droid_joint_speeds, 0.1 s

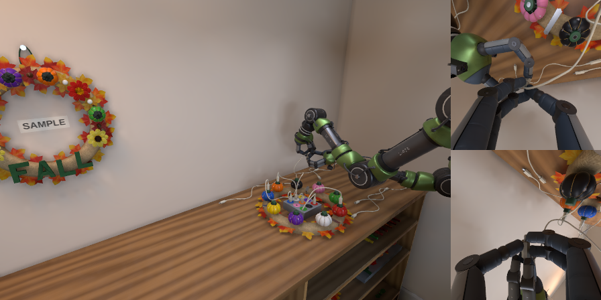R joints -27 10 90 -79 -21 -38, 691 81 173, 73 66 -20, -68 64 -37, 4, tips 0 -12 128, 12 9 130, -12 11 129. L joints -9 35 93 -11 -100 -112, 687 86 209, 14 -47 -87, 58 75 -32, 0, tips 0 6 143, 12 -8 147, -12 1 143. Torso joints 612. Base. Camera -89 1071 630, 81 -50 -31, -53 -85 -3

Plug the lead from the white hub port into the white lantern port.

[0.00, 0.00, 0.00, 0.00, 0.00, 0.00, 0.96, 0.000, -0.021, 0.010, 0.000, 0.020, 0.009, 0.000, 0.021, 0.010, 0.00, 0.00, 0.00, 0.00, 0.00, 0.00, 1.00, 0.000, 0.000, 0.000, 0.000, 0.000, 0.000, 0.000, 0.000, 0.000, 0.000, 0.000, 0.000, 0.00]
